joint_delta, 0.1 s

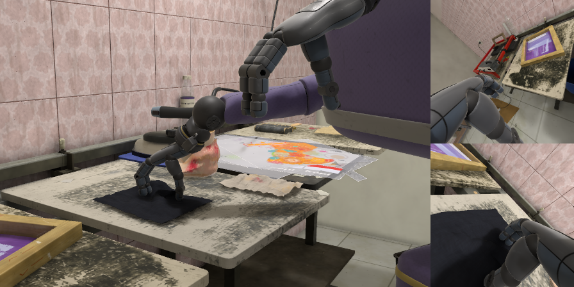R joints -12 14 17 90 -7 -49 42, 337 -496 15, 3 -3 -100, 67 -74 4, 65, tips 16 -1 105, 26 80 107, 7 80 107. L joints 44 10 -75 119 8 -111 78, 348 -9 252, 0 0 -100, -100 0 0, 83, tips 17 11 104, 26 -92 107, 7 -92 107. Torso joints 484. Camera 640 399 299, -43 -89 -19, -90 43 0

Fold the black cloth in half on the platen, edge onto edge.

R507497498469492522504498t501502500i500500500m500500500 L501499501497501501499500
